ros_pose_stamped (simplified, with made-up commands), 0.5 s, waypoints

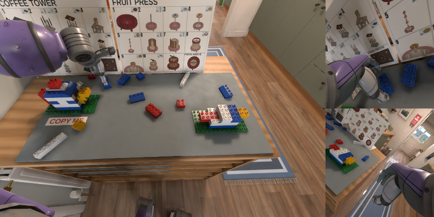R 448 -384 161, 0 0 -100, 88 48 0, 40, tips 15 19 124, 23 74 125, 6 75 125, -10 40 66. L 512 392 55, 0 0 -100, -74 -67 0, 73, tips 15 -3 124, 24 -91 125, 6 -91 125, -10 -40 66. Base. Head 15 55. Camera 158 19 436, 55 15 -82, 26 -96 0
right_pose: {position: {x: 0.4485, y: -0.3845, z: 0.1606}, orientation: {x: 0.512, y: 0.859, z: 0.001, w: 0.001}}
right_gripper: {position: 0.0401}
right_thumb: {thumb_x: 0.0151, thumb_y: 0.0195, thumb_z: 0.1238}
right_index: {index_x: 0.0233, index_y: 0.0742, index_z: 0.1253}
right_middle: {middle_x: 0.0062, middle_y: 0.0749, middle_z: 0.1251}
right_ring: {ring_x: -0.0099, ring_y: 0.0398, ring_z: 0.0661}
left_pose: {position: {x: 0.5123, y: 0.3919, z: 0.0550}, orientation: {x: 0.913, y: -0.407, z: -0.002, w: 0.001}}
left_gripper: {position: 0.0734}
left_thumb: {thumb_x: 0.0146, thumb_y: -0.0025, thumb_z: 0.1242}
left_index: {index_x: 0.0240, index_y: -0.0913, index_z: 0.1254}
left_middle: {middle_x: 0.0063, middle_y: -0.0905, middle_z: 0.1251}
left_ring: {ring_x: -0.0100, ring_y: -0.0404, ring_z: 0.0659}
base: {forward: 0.0000, left: 0.0000, turn_left: 0.000}
head: {pan: 0.266, tilt: 0.960}

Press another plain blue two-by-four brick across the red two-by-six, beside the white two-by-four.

right_pose: {position: {x: 0.4484, y: -0.3847, z: 0.1605}, orientation: {x: 0.512, y: 0.859, z: 0.001, w: 0.001}}
right_gripper: {position: 0.0404}
right_thumb: {thumb_x: 0.0153, thumb_y: 0.0197, thumb_z: 0.1240}
right_index: {index_x: 0.0233, index_y: 0.0744, index_z: 0.1253}
right_middle: {middle_x: 0.0062, middle_y: 0.0751, middle_z: 0.1251}
right_ring: {ring_x: -0.0099, ring_y: 0.0396, ring_z: 0.0661}
left_pose: {position: {x: 0.5124, y: 0.3920, z: 0.0276}, orientation: {x: 0.912, y: -0.411, z: 0.001, w: -0.002}}
left_gripper: {position: 0.0621}
left_thumb: {thumb_x: 0.0146, thumb_y: -0.0085, thumb_z: 0.1242}
left_index: {index_x: 0.0240, index_y: -0.0863, index_z: 0.1254}
left_middle: {middle_x: 0.0063, middle_y: -0.0855, middle_z: 0.1251}
left_ring: {ring_x: -0.0099, ring_y: -0.0404, ring_z: 0.0653}
base: {forward: 0.0001, left: -0.0001, turn_left: 0.000}
